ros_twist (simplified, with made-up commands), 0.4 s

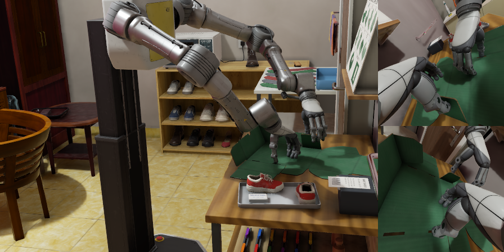R 606 -16 18, 2 1 -100, 51 86 1, 63, tips 12 11 134, 25 91 135, 6 90 136, -11 92 131. L 690 97 68, 9 -14 -99, -52 84 -17, 71, tips 11 -7 134, 25 -94 136, 6 -94 135, -11 -94 131. Base. Camera 1005 -1644 673, -41 86 -30, 91 42 -5

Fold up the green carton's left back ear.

right_twist: {linear: {x: 0.000, y: 0.000, z: 0.000}, angular: {x: 0.00, y: 0.00, z: 0.00}}
right_gripper: {position: 0.067}
right_thumb: {thumb_x: 0.000, thumb_y: 0.000, thumb_z: 0.000}
right_index: {index_x: 0.000, index_y: 0.000, index_z: 0.000}
right_middle: {middle_x: 0.000, middle_y: 0.000, middle_z: 0.000}
right_ring: {ring_x: 0.000, ring_y: 0.000, ring_z: 0.000}
left_twist: {linear: {x: -0.001, y: -0.085, z: -0.094}, angular: {x: 0.03, y: 0.04, z: 0.14}}
left_gripper: {position: 0.068}
left_thumb: {thumb_x: 0.002, thumb_y: -0.002, thumb_z: -0.001}
left_index: {index_x: 0.000, index_y: 0.000, index_z: 0.000}
left_middle: {middle_x: 0.000, middle_y: 0.000, middle_z: 0.000}
left_ring: {ring_x: 0.000, ring_y: 0.000, ring_z: 0.000}
cmd_vel: {linear: {x: 0.000, y: 0.000}, angular: {z: 0.000}}
